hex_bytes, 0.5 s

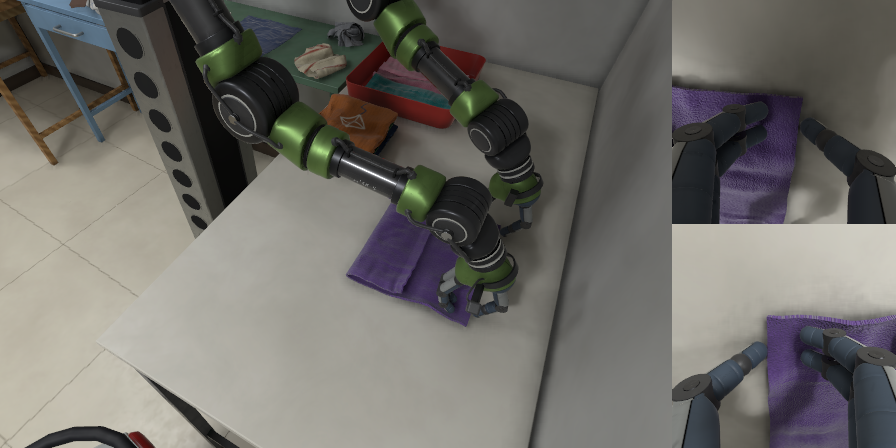R 233 635 355, -3 100 1, -93 -3 37, 29, tips 0 -24 145, 12 22 146, -12 22 147. L 335 634 544, -3 100 2, 88 3 -47, 29, tips 0 23 145, 12 -23 147, -12 -22 147. Base. Camera 659, 0 76 65, 100 0 0

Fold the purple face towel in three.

802803822800800800C458008008008008008008008008007FE80381E800800800C56800800800800800800800800800800800800
